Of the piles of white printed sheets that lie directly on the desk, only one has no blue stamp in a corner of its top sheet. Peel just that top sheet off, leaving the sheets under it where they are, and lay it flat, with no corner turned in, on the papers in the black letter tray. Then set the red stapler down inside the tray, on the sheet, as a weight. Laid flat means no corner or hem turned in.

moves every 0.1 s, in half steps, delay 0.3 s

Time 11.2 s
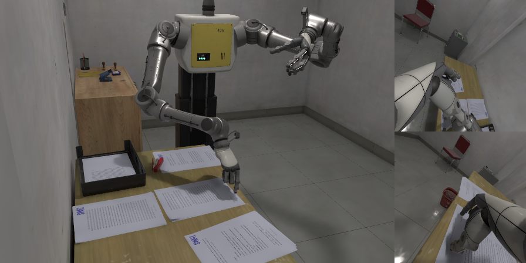C522 R539681550501600499534499406049t511506634i517596636m507547580r489543572e451614613 L579557566411541481466467588104t509510633i525388635m507387635r489387631e651569667

hold
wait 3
R498496502
hold
hold
R498498502
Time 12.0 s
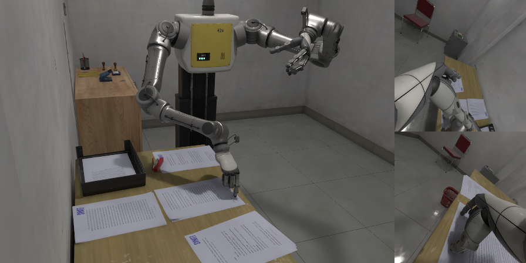C522 R539685550501600499534499406049t511506634i517596636m507547580r489543572e452613612 L579556566411541481466467588104t509510633i525388635m507387635r489387631e651569667

hold
hold
R498494502
R498492502
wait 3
R498500502
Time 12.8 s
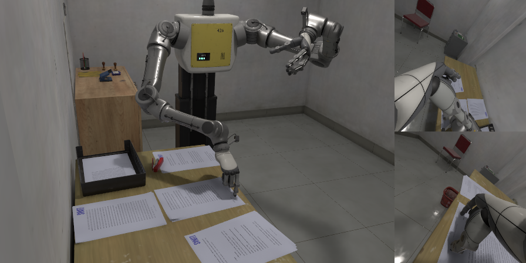C522 R539684550501600499534499406049t511506634i517596636m507547580r489543572e452613612 L579556566411541481466467588104t509510633i525388635m507387635r489387631e651569667

R498502502
Rt500499500
Rt500504500i500496500m500500498r500500498
Rt500499500i499500500m499500500r500500499
Ri500501500m500500501r500500501
Rt500503500i500496500m500500499r500501500
Rt500506500i500494500m501500496r500500497
